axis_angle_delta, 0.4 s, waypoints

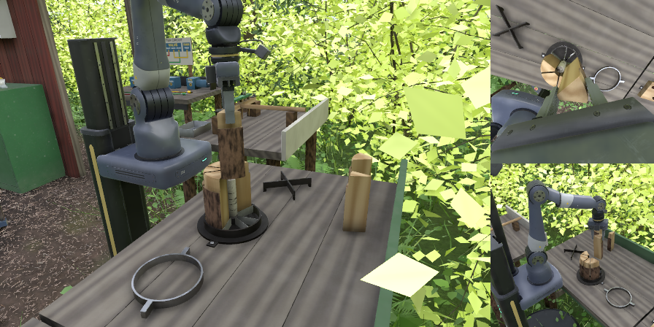R 417 -133 320, 0 0 -100, 59 -81 0, 51. Base. Camera 808 -783 497, -44 82 -37, 89 46 -4

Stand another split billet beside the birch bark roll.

position: 0.1 0.0 -10.9; gripper: 4.0
base: 0.0 0.0 0.0
